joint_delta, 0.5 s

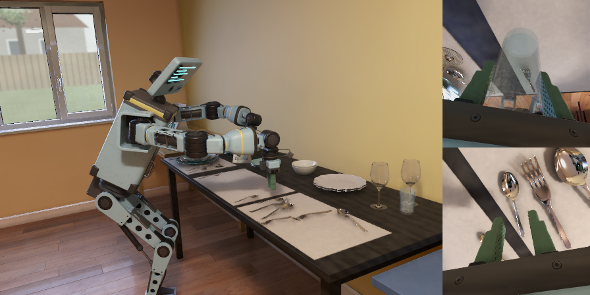R joints 111 42 -80 58 -98 89 9, 644 -396 77, 1 0 -100, 13 -99 0, 32. L joints 124 14 -103 63 -63 100 43, 538 106 116, -43 3 -90, -9 -100 1, 56. Torso joints 360. Base. Camera 437 -1852 566, 0 98 -21, 100 -1 -7

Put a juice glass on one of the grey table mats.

R450538497571491455544500 L458495485497471460494492 B500500500
